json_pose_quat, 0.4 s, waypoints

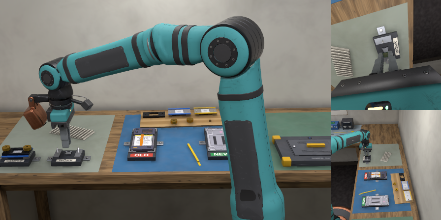R 588 346 61, 0 0 -100, -88 48 0, 14. Camera -651 640 696, 81 -42 -40, -47 -88 -2
{"arm": {"position": [0.588, 0.346, 0.061], "rotation": [0.001, 0.509, -0.861, 0.001], "gripper": 0.014}}

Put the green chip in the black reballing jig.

{"arm": {"position": [0.588, 0.346, 0.035], "rotation": [0.001, 0.508, -0.861, 0.001], "gripper": 0.010}}
